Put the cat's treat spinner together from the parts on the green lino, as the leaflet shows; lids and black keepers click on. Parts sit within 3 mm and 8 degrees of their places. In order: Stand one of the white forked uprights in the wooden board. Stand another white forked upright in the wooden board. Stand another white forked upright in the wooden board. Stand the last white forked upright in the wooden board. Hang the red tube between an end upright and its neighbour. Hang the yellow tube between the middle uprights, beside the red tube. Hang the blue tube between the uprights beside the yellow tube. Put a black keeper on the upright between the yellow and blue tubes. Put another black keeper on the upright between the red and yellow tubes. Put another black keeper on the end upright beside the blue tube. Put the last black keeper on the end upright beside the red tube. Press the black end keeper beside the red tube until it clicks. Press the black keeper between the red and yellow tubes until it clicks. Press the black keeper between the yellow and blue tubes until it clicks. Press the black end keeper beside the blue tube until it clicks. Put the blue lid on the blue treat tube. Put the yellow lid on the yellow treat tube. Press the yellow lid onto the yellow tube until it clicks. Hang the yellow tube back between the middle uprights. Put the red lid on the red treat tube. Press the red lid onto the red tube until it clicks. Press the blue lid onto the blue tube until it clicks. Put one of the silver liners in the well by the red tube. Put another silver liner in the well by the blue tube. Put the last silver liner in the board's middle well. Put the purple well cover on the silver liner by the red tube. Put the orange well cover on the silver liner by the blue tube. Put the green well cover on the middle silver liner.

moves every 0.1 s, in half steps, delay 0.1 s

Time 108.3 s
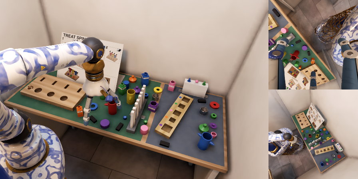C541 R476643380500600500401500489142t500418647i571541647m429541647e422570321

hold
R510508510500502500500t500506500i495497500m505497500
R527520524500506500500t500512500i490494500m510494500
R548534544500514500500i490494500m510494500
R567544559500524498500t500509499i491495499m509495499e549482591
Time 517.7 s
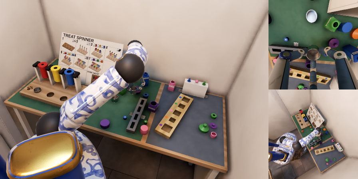C541 R510684456501600501565499576036t500474646i522513646m477513646e504594379

R370502466498484502500
R370500468498484502500
R370500468498484502500
R369502470498484502500
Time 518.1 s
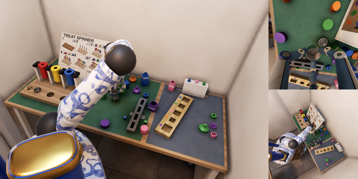C541 R480684449501600501556499583036t500474646i522513646m477513646e495584378

R369502472498484502500
R368502475501484504500
R366504479501484504500
R367506485498486502500
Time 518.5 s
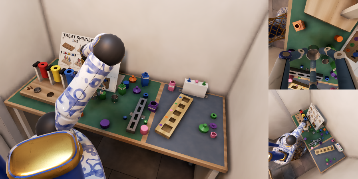C541 R457684444501600500547499588036t500474646i522513646m477513646e488579382

R367508497498486502500
R368512511500488502500e453514577
R378518534501490504500e451530592
R392524556501490504500e452542598
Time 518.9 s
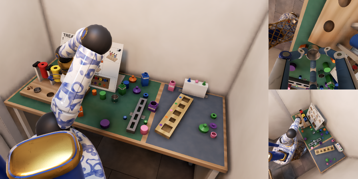C541 R426686444501600500538499593036t500474646i522513646m477513646e474581400

R422534552
R451540535500496502500
R479528518
R494512509
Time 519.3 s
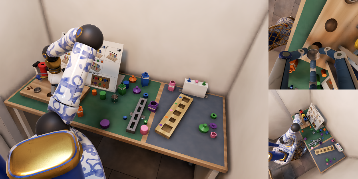C541 R413693452500600500534500594036t500474646i522513646m477513646e469587412

hold
R500500500
hold
hold
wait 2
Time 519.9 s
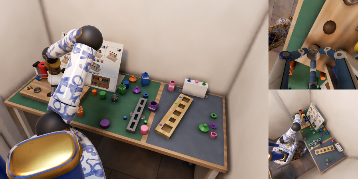C541 R412694453499600500534500594036t500474646i522513646m477513646e468588413

hold
R503506506
R506514511
R506518513
R506520509502500498500
R503520504
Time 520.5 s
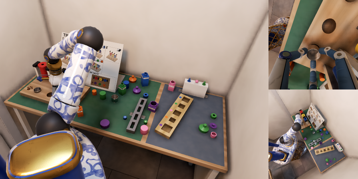C541 R413697455499600500534500594036t500474646i522513646m477513646e468590415

R500520500i492494497m509496497
R500514500
hold
hold
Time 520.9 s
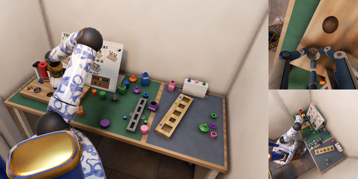C541 R413701456500600501534499594036t500474646i523513646m478513646e467592417

hold
R500502500
R500508500
R500510500
R500508500
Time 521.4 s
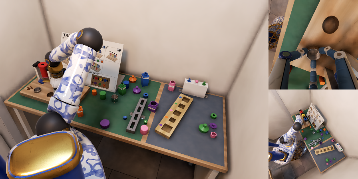C541 R413702456500600501534499594036t500474646i523513646m478513646e467592417

hold
Rt500507498i490495497m508495497
hold
hold
